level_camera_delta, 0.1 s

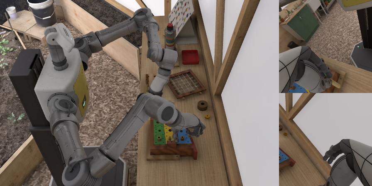R 115 926 731, 0 100 0, 95 0 32, 66, tips 12 10 134, 25 92 135, 7 92 135, -11 43 71. L 11 1097 1114, 5 100 8, 59 -10 80, 2, tips 17 -41 133, 25 -56 135, 6 -61 135, -11 -46 60. Base. Camera 1268, -5 69 73, 100 7 0

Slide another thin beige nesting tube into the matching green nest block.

R500500500500500500501t500500500m500500500r500500500 L501499433500500498498t499492498i499502499m500505498r500501501 B500500500
